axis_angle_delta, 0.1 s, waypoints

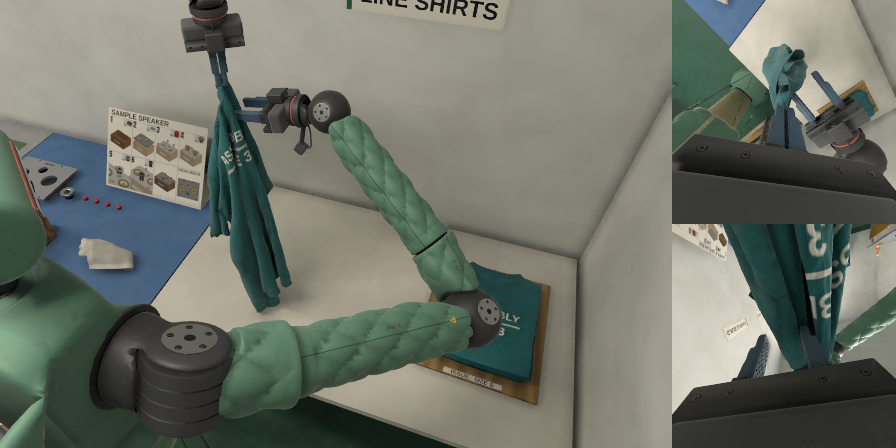R 659 -53 1453, 1 98 -18, -100 2 0, 44. L 622 -35 1543, -1 0 -100, 56 -83 -1, 2. Base. Camera -169 -562 2059, 66 23 -72, 33 -94 0

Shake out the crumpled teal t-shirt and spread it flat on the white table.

right position: 0.1 1.4 0.0; rotation: 0.41 0.51 0.76 0.6
left position: 0.0 0.0 0.0; rotation: -0.09 -0.05 -0.99 0.4; gripper: 0.5
base: 0.0 0.0 0.0
